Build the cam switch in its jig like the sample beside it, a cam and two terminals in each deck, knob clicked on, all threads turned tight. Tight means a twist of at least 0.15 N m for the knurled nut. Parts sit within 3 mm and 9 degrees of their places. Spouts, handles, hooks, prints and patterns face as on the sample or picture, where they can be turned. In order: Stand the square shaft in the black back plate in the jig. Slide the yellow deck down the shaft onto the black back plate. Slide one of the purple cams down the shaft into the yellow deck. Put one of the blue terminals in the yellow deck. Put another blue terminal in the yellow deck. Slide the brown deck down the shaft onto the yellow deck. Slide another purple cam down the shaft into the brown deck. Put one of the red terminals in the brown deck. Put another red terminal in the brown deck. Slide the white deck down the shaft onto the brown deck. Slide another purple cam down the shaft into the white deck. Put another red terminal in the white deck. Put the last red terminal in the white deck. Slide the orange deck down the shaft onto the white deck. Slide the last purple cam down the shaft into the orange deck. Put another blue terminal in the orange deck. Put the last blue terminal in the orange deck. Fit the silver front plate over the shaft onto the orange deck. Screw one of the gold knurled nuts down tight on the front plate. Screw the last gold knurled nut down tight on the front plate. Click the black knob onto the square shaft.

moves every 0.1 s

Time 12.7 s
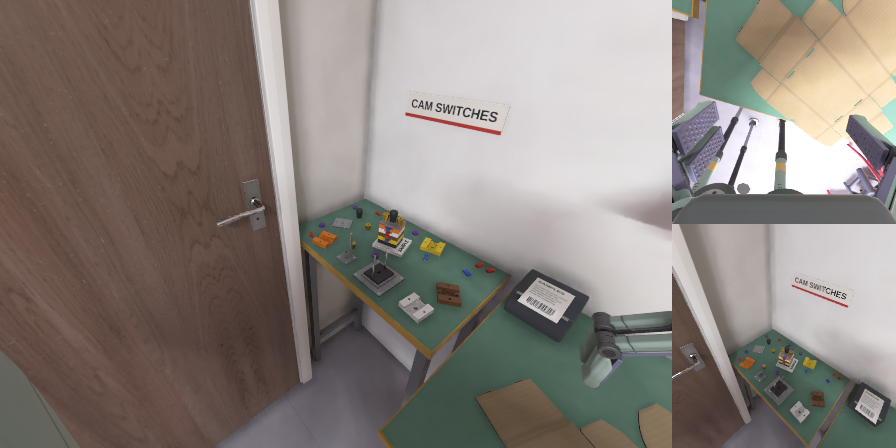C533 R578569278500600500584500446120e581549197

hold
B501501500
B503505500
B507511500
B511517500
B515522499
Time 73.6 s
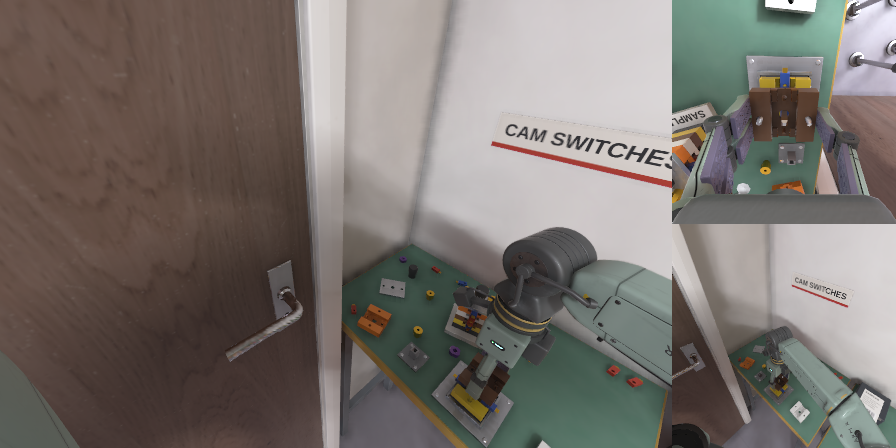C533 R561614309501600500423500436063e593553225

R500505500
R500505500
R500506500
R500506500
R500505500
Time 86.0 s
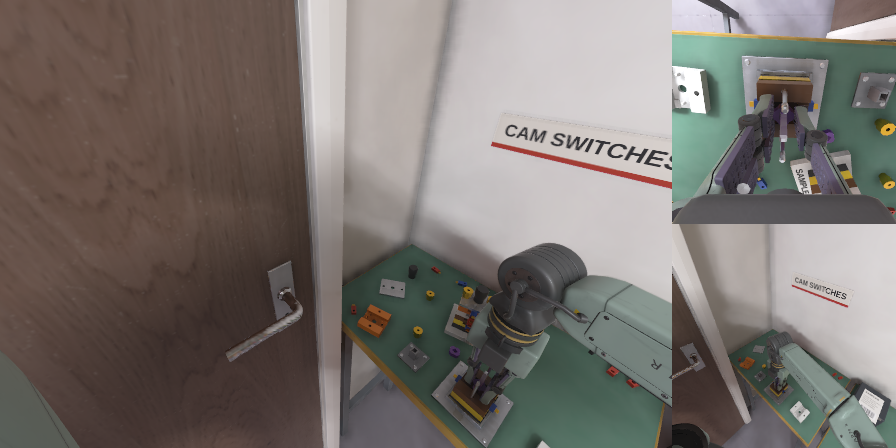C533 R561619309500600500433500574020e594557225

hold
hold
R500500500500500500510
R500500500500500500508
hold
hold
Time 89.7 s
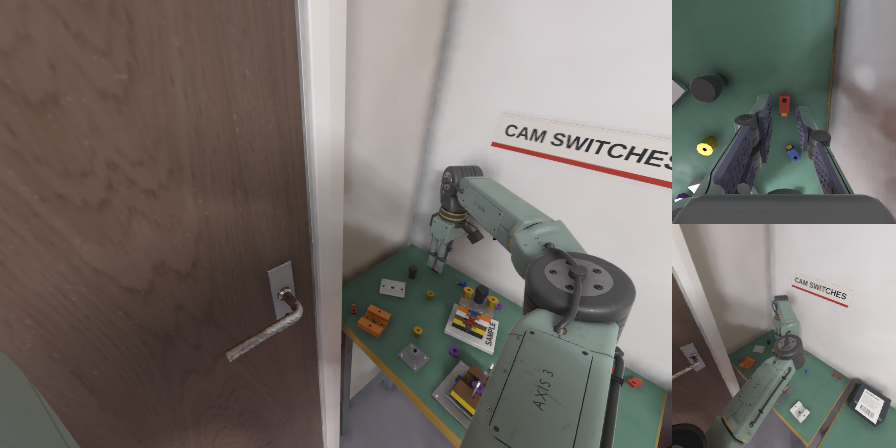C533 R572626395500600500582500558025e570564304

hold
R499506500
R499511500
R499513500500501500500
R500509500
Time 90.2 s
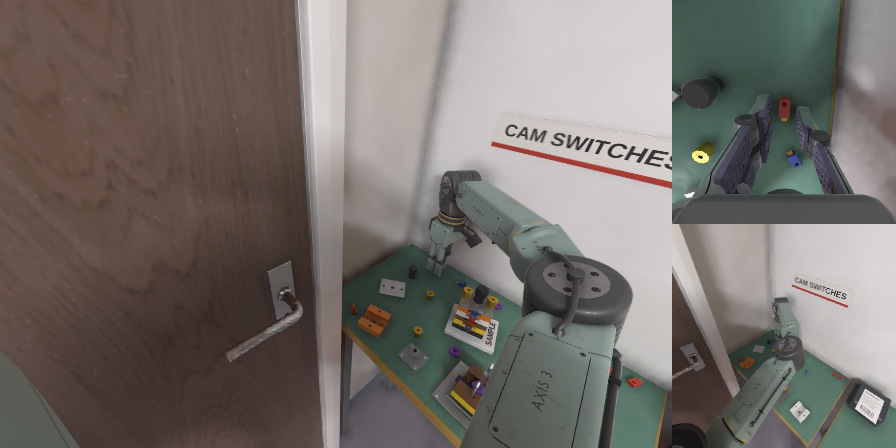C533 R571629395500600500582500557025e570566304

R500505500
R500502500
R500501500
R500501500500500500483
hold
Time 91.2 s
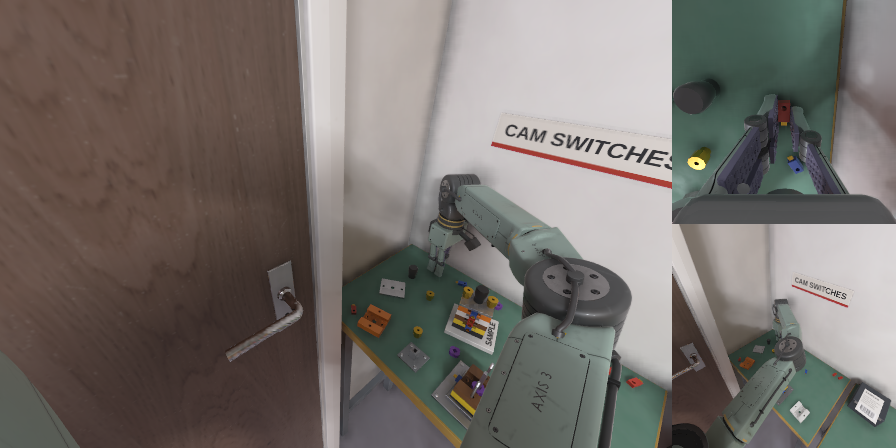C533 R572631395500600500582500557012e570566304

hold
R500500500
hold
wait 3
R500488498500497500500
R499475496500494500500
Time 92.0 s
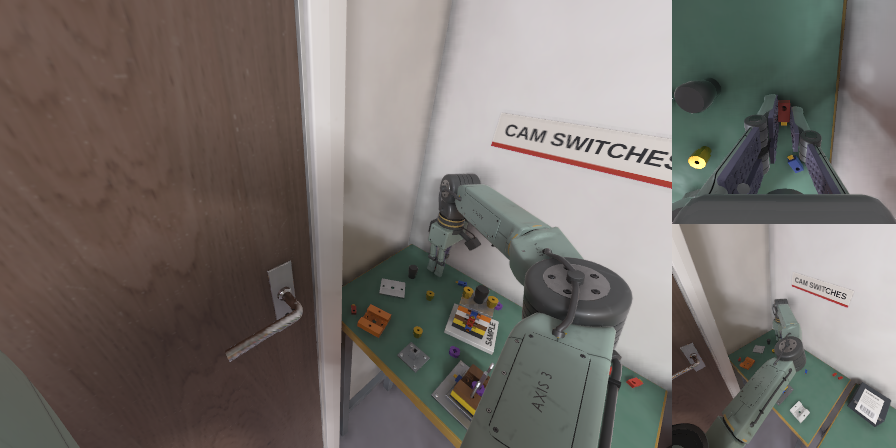C533 R571629394500600500582500558012e571566304

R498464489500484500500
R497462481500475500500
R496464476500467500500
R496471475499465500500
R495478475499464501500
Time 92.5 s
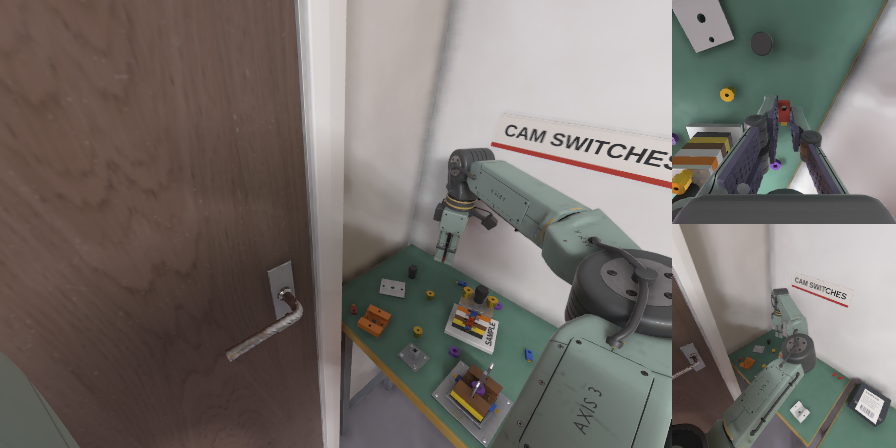C533 R570612385501600500548499588012e576555295

R495480473499463501500
R495482471500463500500
R495484471500463500500
R494486470499464500500e513499476
R494487469499463501500e513500476
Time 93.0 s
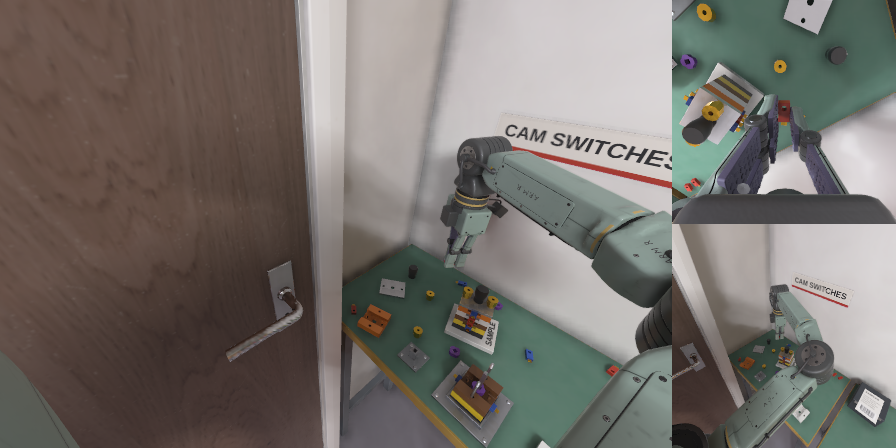C533 R567602370501600501483500599012e583551281

R494489468499463501500e513501474
R495491468499464500500
R494493468499464500500
R494493468499464500500
R494494467499463501500
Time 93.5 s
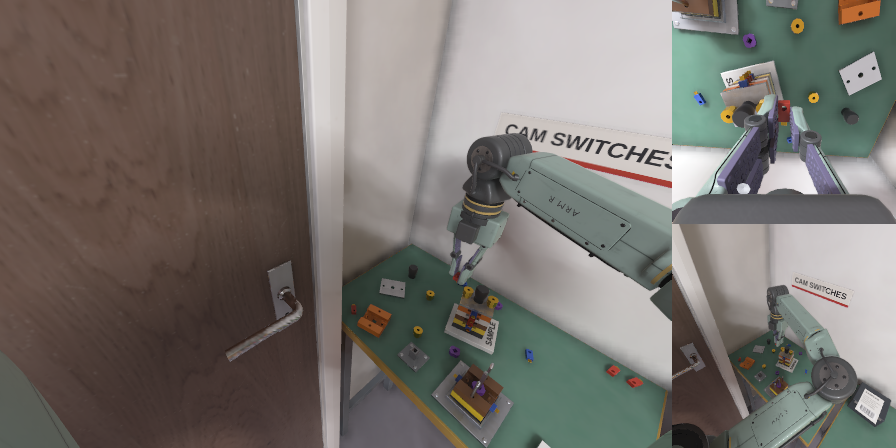C533 R564597353501600500426500567012e589551268

R494496467499463501500
R494498466499463501500
R494500467500463500500
R494502468500464500500e507506474
R494504467499464500500e504500472
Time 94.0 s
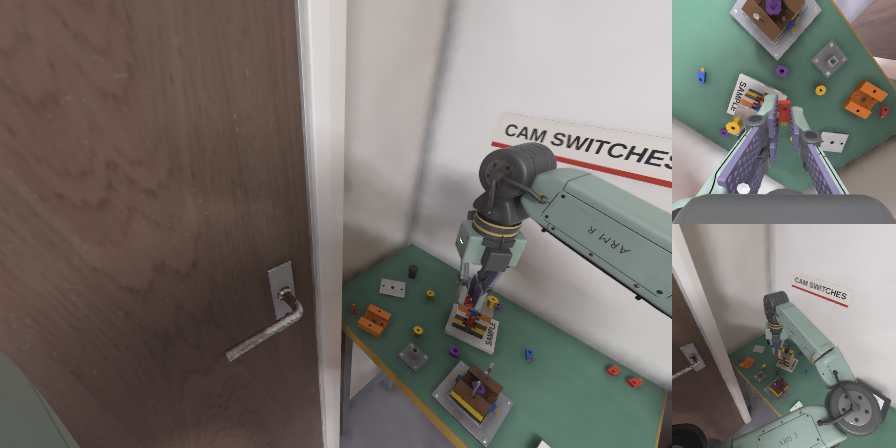C533 R561597336501600501400501506012e594556254

R494507467499464500500e504503472
R494511467499463501500e503502469
R494519467499465501500e504510470
R494527468499468500500e505519473
R495534477500478500500
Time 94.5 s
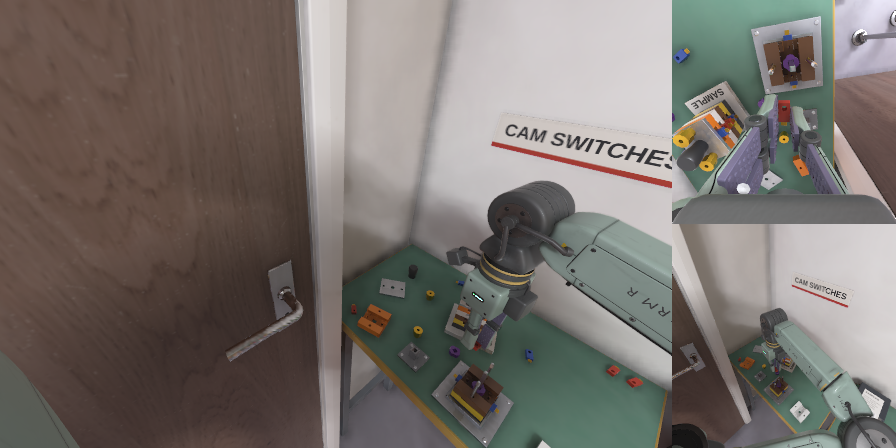C533 R558605318501600500416501445012e596560238

R497536487500488501500
R499530495
R500519499
R500510500
hold
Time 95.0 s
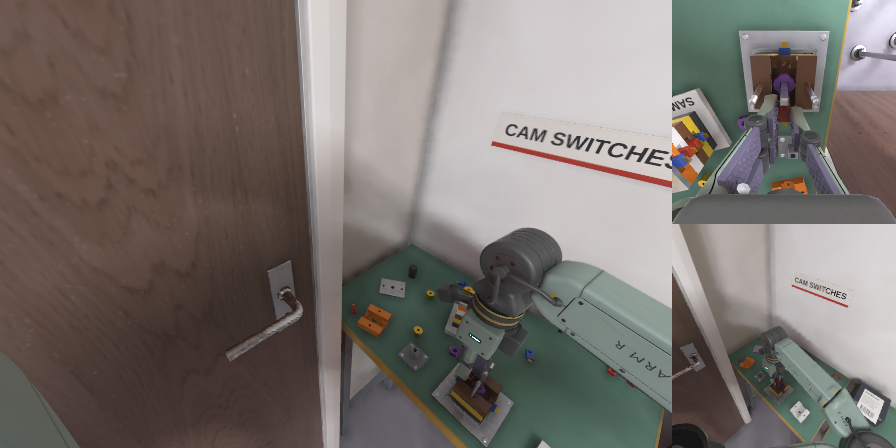C533 R557617315500600500423500436012e597568234

hold
hold
R500501500
R500503500
R500504500
R500504500
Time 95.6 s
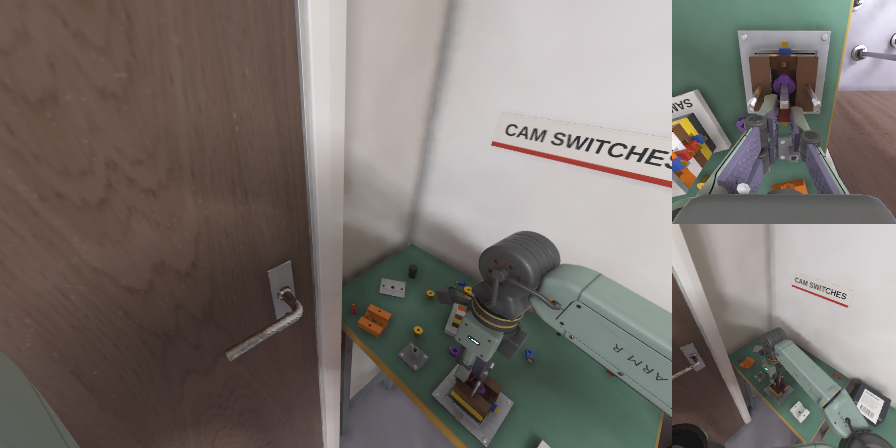C533 R557619315500600500423500437012e598568234

R500503500
R500502500
hold
hold
R500500500500500500510
R500500500500500500506
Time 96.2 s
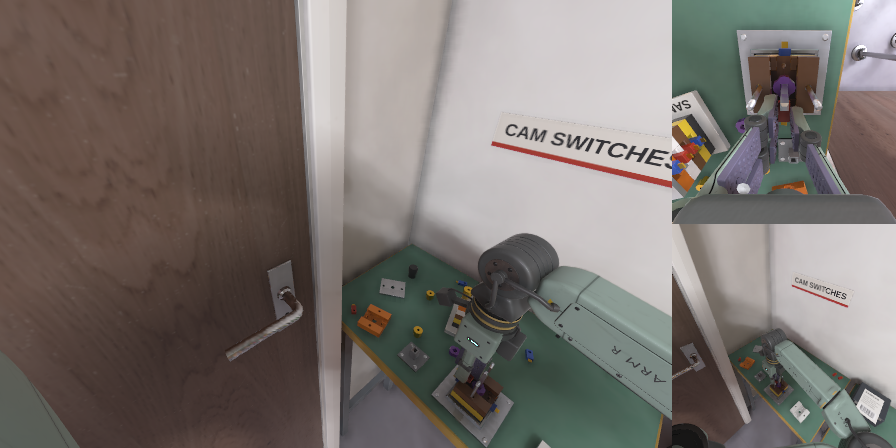C533 R557619315500600500423500437013e598569234

hold
hold
hold
hold
R500488500
R500474500
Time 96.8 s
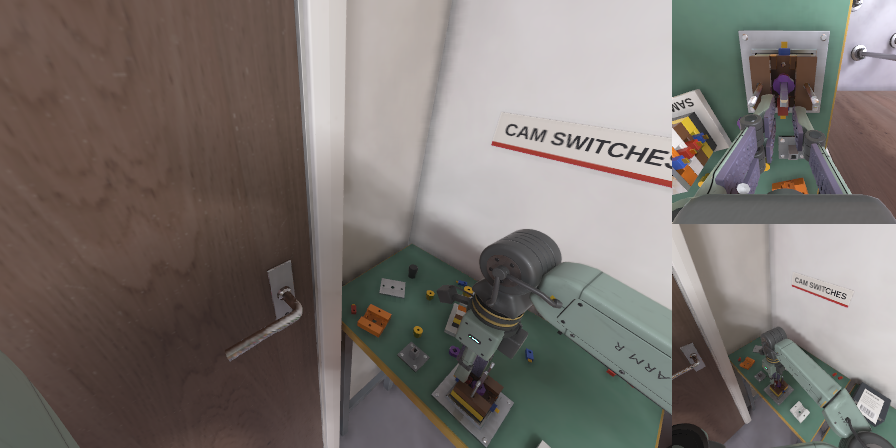C533 R557616315500600500423500437018e597568234

R502459500
R506453501500498500500e491463497
R525465503499493499500e492471493
R545483505499487499500e497492492
R557499505498478499500e499499490
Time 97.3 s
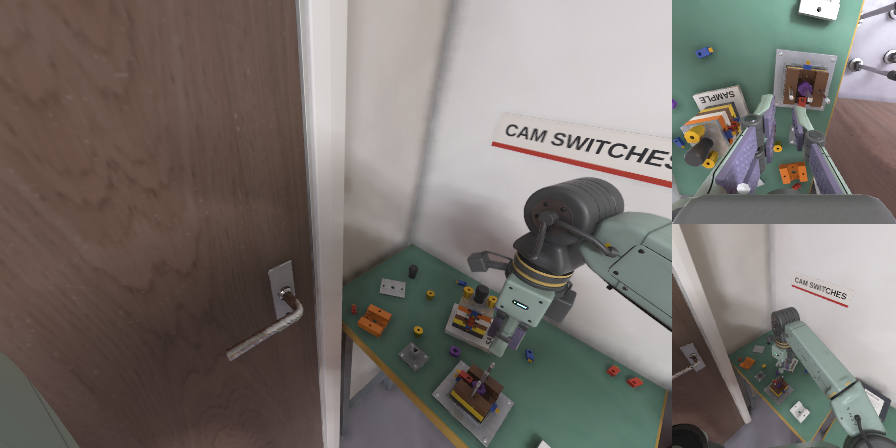C533 R570600316501600499432500426018e595557232

R558507505499472497500e500502493
R557510505499469496500e502508496
R559513506499468496500e500502497
R558516506499468496500e500502497
R559517505500467496500
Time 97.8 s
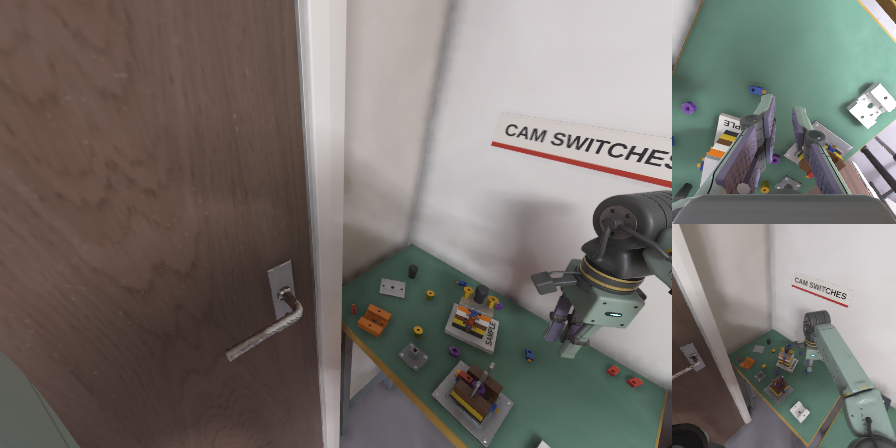C533 R600606319506600499482500402018e595558230

R556519505501468496500
R556521506501468496500
R555523506501468496500
R553524505502470496500
R547526504502476497500
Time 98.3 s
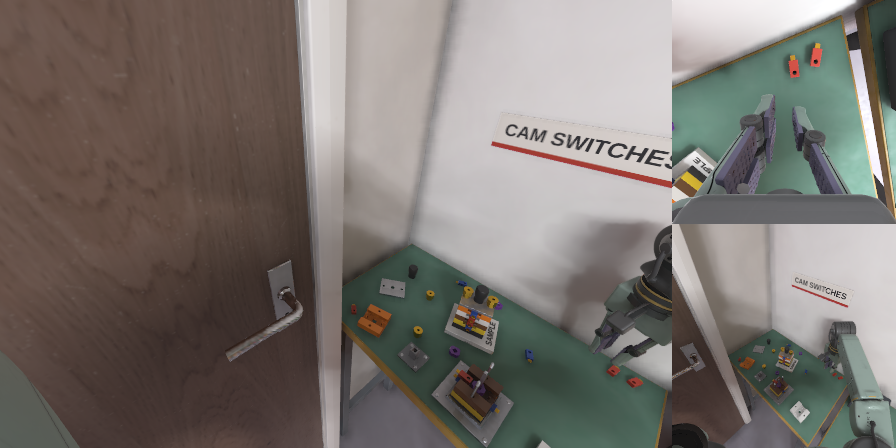C533 R628617321510599506536502407018e597568232

R538525504501484497500
R525522504500491498500
R513518502
R506511501501499499500
hold
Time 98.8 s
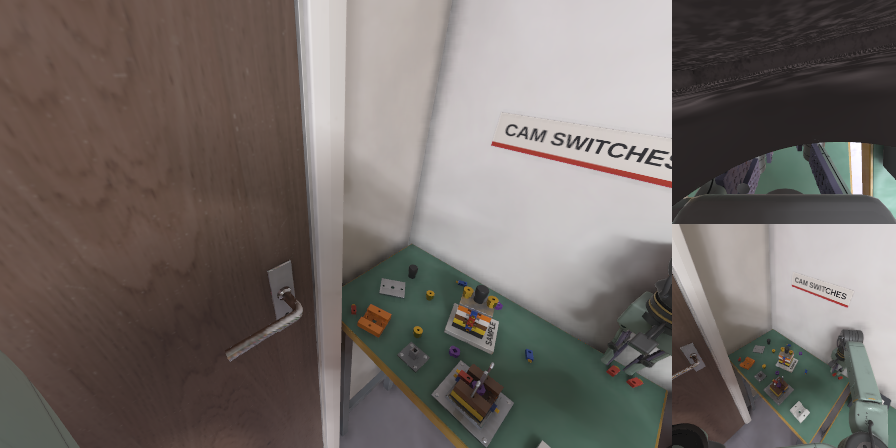C533 R638626323510599508547502412018e598574234

hold
hold
R500506500
R500511500
R500512500
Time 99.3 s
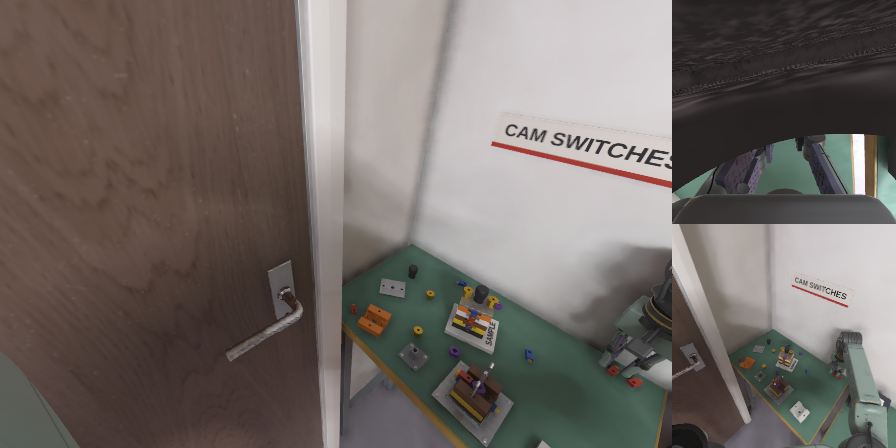C533 R637628323511599508547502412018e598575234

R500509500
R499506500
R500503500
R500501500
R500501500500501500490
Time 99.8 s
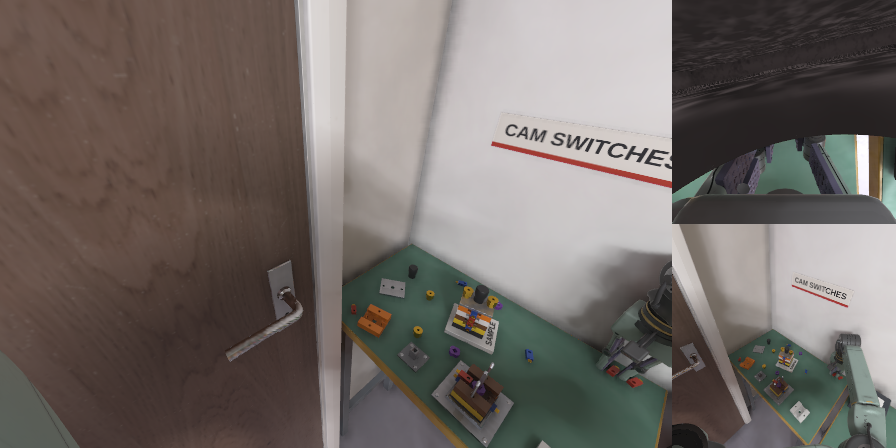C533 R637631323511599508547502412018e598576234

hold
hold
hold
hold
hold
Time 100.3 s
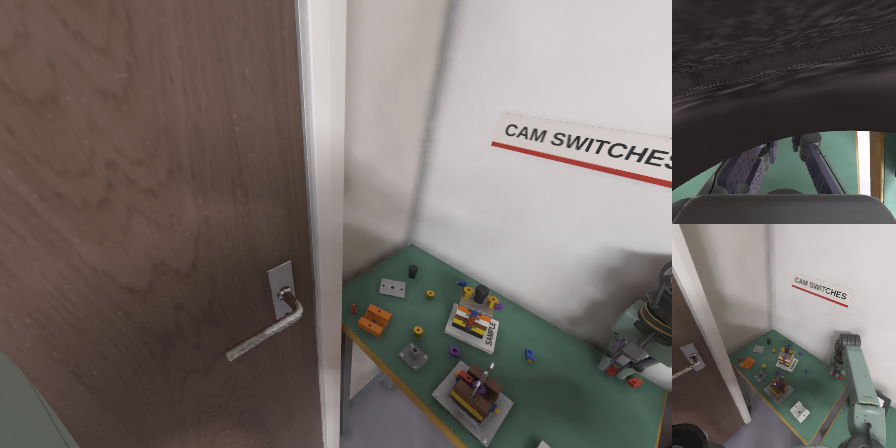C533 R637631323511599508546502411012e598576234

hold
hold
R495490499500501500500
R487480497499504500500
R472474492499513500500
R459475489499522501500
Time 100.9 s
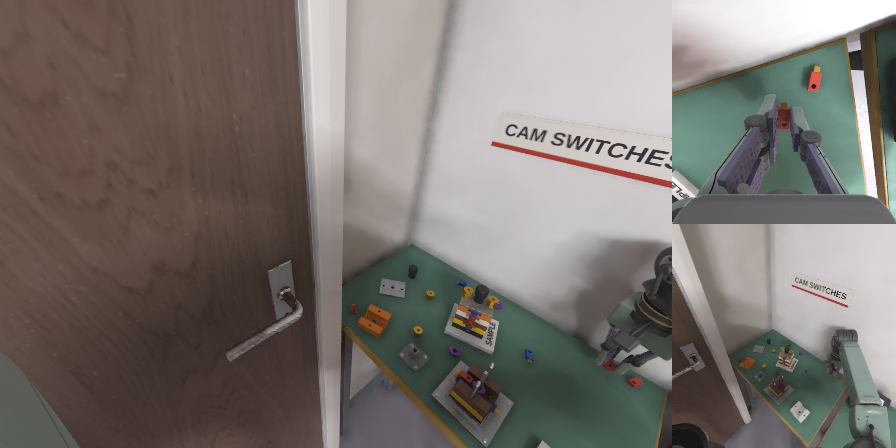C533 R629623320512599506534501406012e598572231

R450480486499530502500
R447484486499533503500
R444488486500535503500
R444490485499536503500
R444493485500536503500
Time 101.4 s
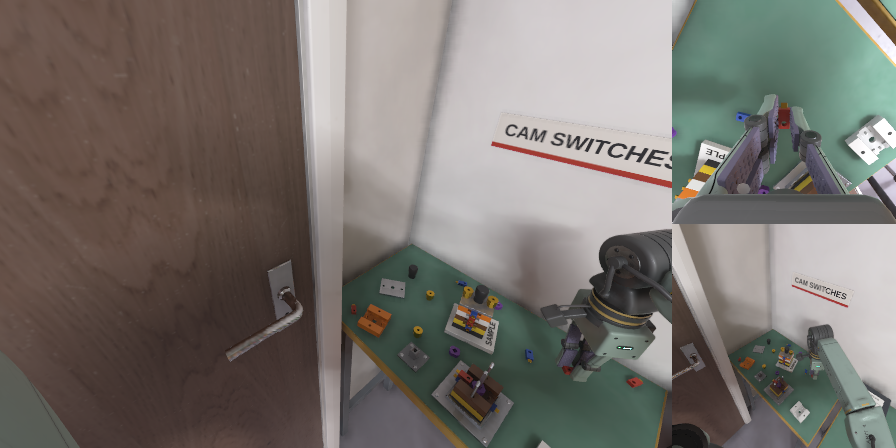C533 R601615313510599499474502403012e595564224

R444495485500536503500
R443497485500535503500
R443499486500534503500
R450502487500527503500
R457504489500520502500e499496499
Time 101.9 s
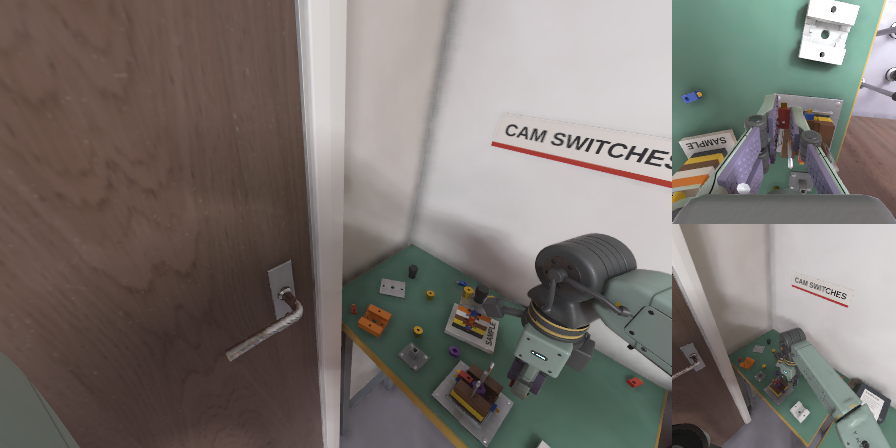C533 R573615305506600495427501432012e593557221

R469506493500511502500
R480507496
R490506498500501501500
hold
hold
hold
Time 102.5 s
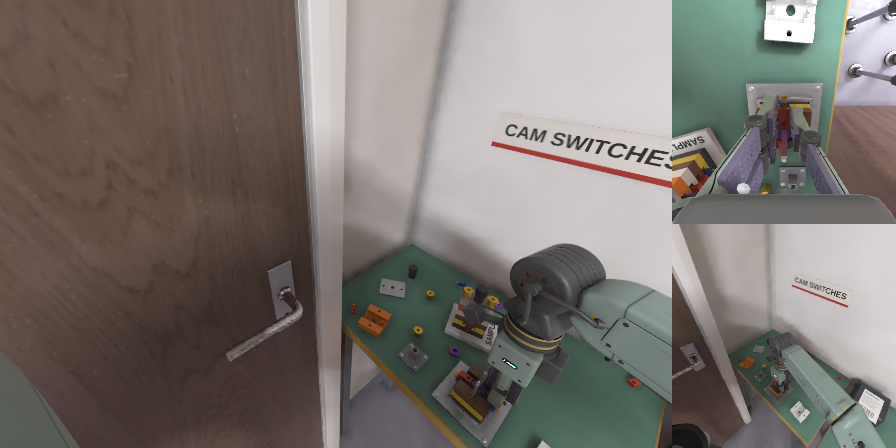C533 R566617304504600495422500437012e593558222

hold
R501502501
R501504501500499500500
R500505500
R500504500
hold
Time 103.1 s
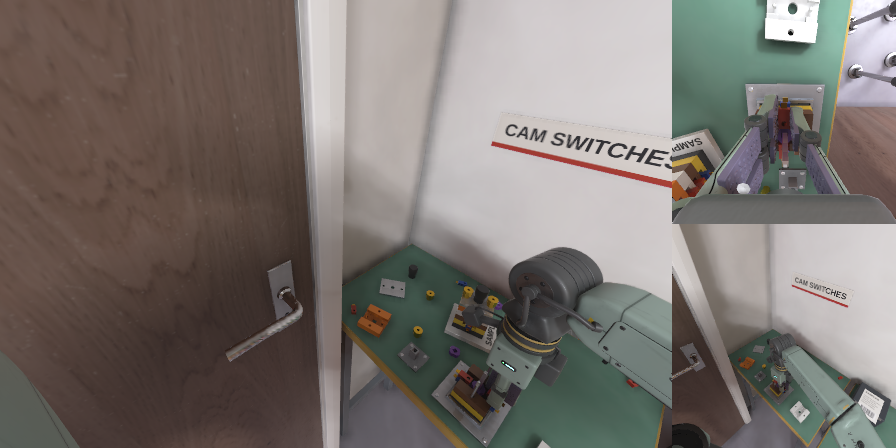C533 R566619304504600495423500436012e594558222

hold
hold
R500500500500500500510
R500500500500500500506
hold
R500500500
